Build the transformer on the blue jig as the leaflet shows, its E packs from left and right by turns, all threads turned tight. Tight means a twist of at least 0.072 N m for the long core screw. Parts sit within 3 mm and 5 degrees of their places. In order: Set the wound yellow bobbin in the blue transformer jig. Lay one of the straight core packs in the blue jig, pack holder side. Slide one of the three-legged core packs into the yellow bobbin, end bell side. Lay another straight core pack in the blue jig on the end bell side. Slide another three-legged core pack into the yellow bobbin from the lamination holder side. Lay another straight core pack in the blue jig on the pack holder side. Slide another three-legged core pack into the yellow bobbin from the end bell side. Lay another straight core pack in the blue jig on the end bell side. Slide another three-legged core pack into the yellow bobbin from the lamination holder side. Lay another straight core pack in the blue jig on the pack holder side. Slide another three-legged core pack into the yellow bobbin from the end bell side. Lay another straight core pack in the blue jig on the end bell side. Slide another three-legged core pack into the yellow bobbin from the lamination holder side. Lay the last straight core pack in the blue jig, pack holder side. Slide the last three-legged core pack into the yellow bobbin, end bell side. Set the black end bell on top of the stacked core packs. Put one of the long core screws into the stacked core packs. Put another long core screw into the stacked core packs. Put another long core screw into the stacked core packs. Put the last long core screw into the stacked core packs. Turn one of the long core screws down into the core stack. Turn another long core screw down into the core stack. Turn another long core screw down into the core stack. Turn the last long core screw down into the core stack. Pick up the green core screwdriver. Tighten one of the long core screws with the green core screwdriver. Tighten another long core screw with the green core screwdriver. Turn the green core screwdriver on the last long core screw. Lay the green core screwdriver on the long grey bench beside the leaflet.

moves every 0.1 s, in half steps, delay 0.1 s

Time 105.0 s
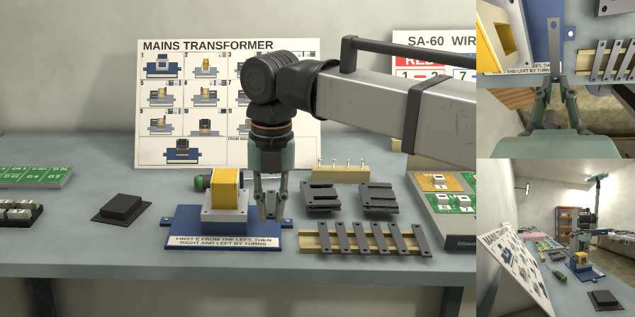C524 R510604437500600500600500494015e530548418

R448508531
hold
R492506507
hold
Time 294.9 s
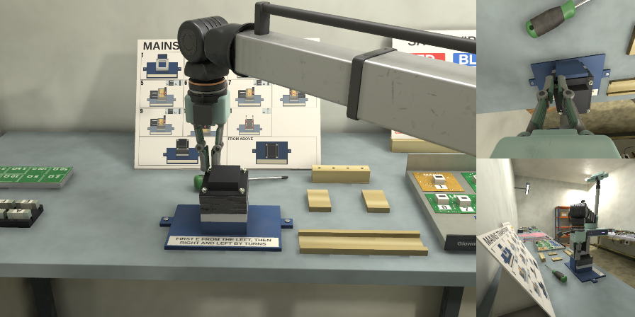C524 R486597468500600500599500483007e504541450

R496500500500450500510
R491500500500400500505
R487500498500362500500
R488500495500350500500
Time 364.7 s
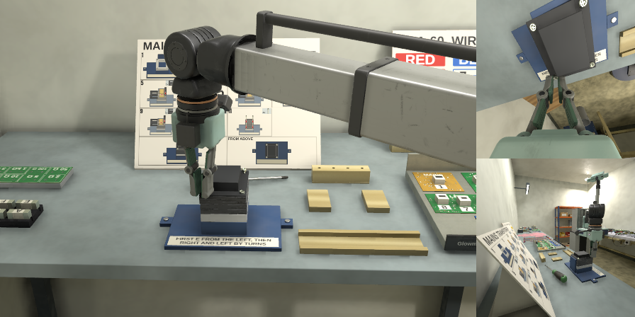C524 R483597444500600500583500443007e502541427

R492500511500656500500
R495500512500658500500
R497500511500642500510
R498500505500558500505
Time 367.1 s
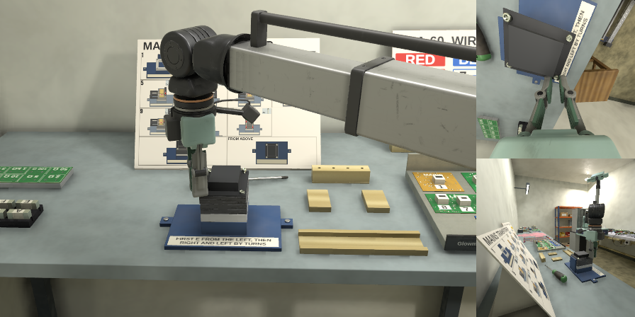C524 R483597445500600500546500411012e501541429

R509500491500344500500
R512500493500344500500
R511500494500360500487
R504500498500442500500
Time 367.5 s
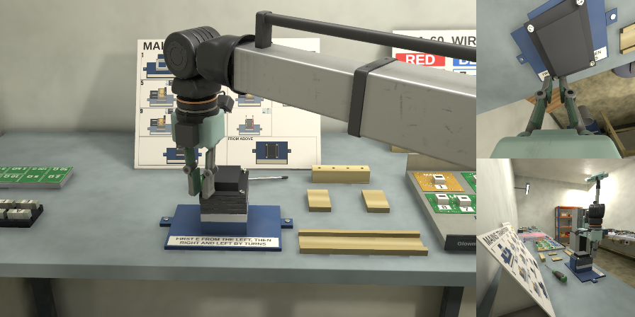C524 R484597444500600500597500477012e503541427

R496500500500536500500
R490500503500610500500
R489500506500642500500
R490500508500654500500
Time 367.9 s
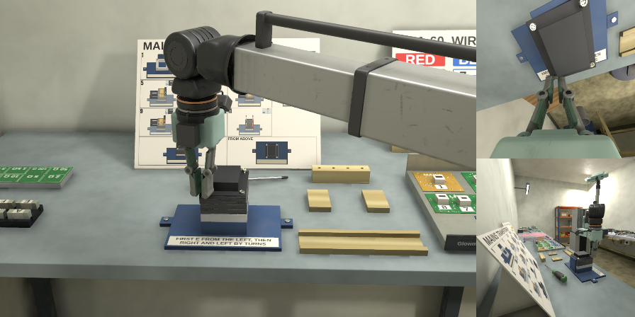C524 R483597444500600500583500444007e502541428

R492500511500656500500
R495500512500656500500
R498500513500648500500
R499500510501608502500
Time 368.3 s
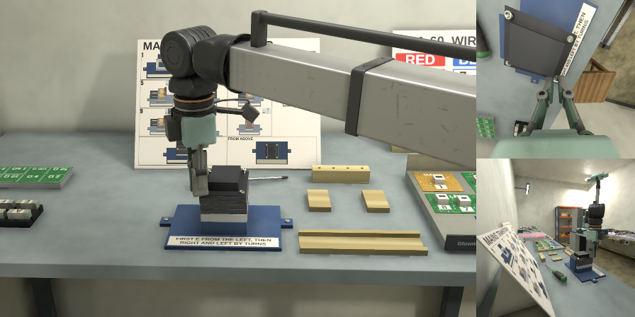C524 R482597446500600499509499400007e501541430

hold
R499500503502524499500
hold
hold
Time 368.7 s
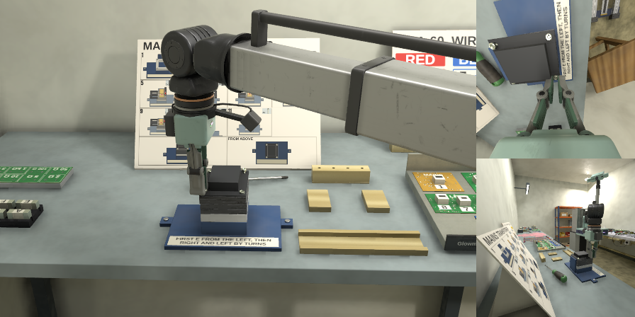C524 R482597446500600500483500401007e501541430

hold
hold
R500500496500450500510
R501500493500400500505
R501500490500362500500
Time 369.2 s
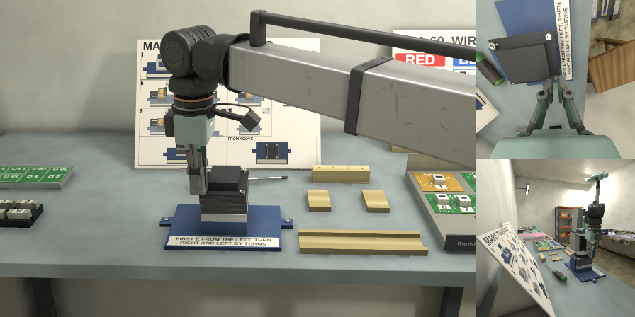C524 R482597446500600500496500400007e501541429

R503500489500348500500
R508500489498344501500
R510500490498344501500
R512500493500344500500
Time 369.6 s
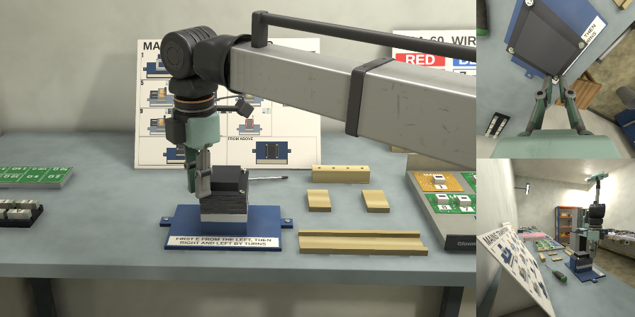C524 R483597444500600500572500431012e502541428

R511500496500360500487
R504500498500442500500
R496500500500536500500
R490500503500610500500
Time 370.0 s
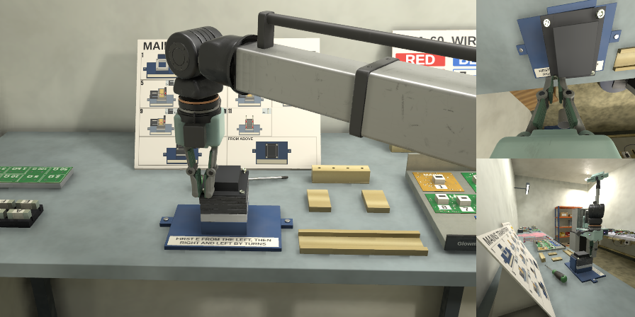C524 R484597444500600500599500487007e503541427

R489500506500642500500
R490500508500654500500
R492500511500656500500
R495500512500656500500
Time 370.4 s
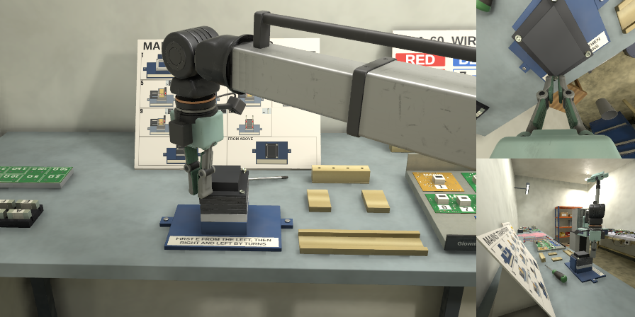C524 R483597444500600500568500427007e502541428

R497500511500640500510
R498500505500558500505
R499500498501464502500
R501500490501390502500
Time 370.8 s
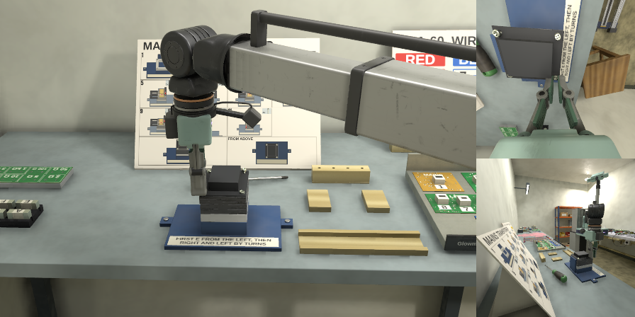C524 R482597446500600499503499400014e501541430

R505500488500358500500
R508498489502346499500
R509500491500344500500
R511500494500342500500
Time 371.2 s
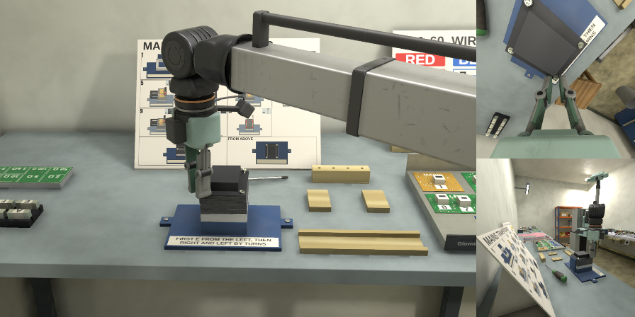C524 R483597445500600500564500423012e502541428

R511500496500360500487
R504500500500442500500
R496500500500538500500
R490500503500610500500
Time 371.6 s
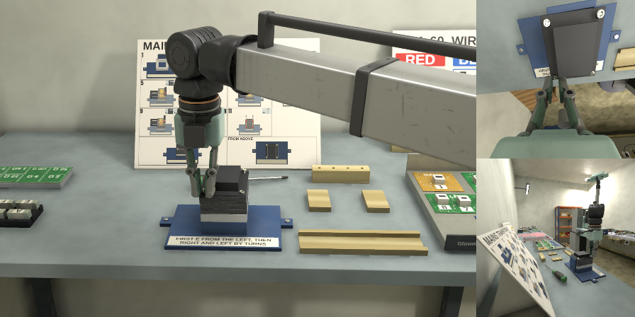C524 R484597444500600500599500487008e503541427

R489500506500642500500
R490500508500652500500
R491500509500656500500
R493500513500656500500
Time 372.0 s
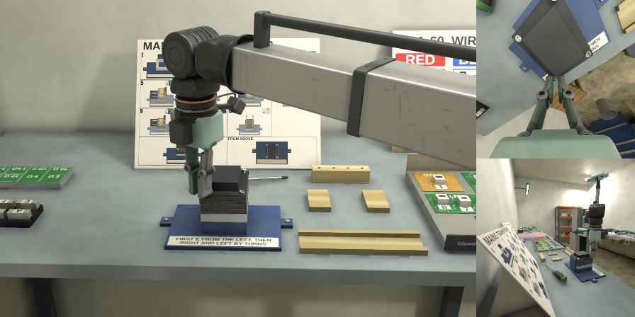C524 R483597445500600500560500420007e501541428

R497500511500640500510
R498500505500558500505
R499500498501464502500
R501500490500390500500
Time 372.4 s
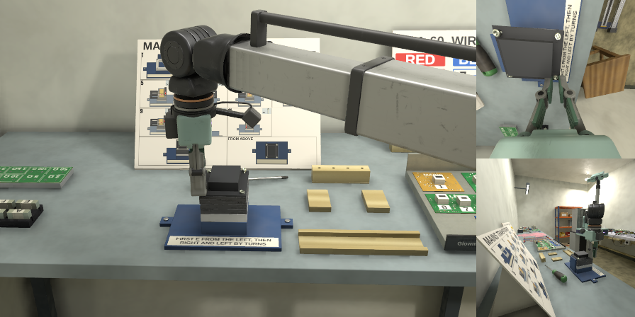C524 R482597446500600500501500400017e501541430

R505500488500358500500
R508500489500346500500
R509500491500344500500
R512500493500344500500
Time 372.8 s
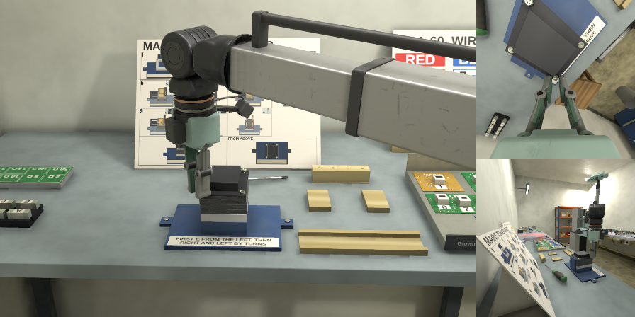C524 R483597444500600500572500431012e502541428

R511500496500360500487
R506500499500442500500
R496500502500536500500
R490500503500610500500
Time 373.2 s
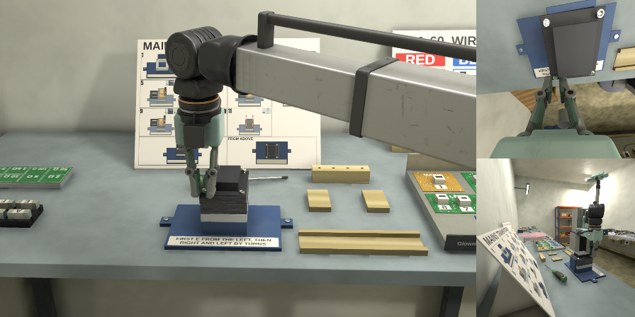C524 R484597444500600500599500485008e503541427

R489500506500642500500
R490500508500654500500
R492500511500656500500
R495500512500658500500
